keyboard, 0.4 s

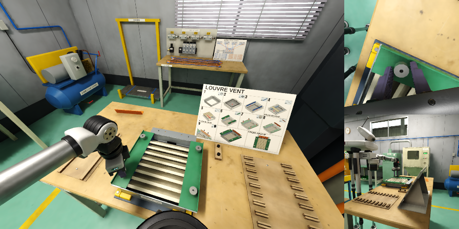R -193 467 237, 0 100 0, -40 0 92, 33. Base. Head 0 39. Camera 550, 0 63 78, 100 0 0

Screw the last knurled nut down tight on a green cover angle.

> a1 q20 x30
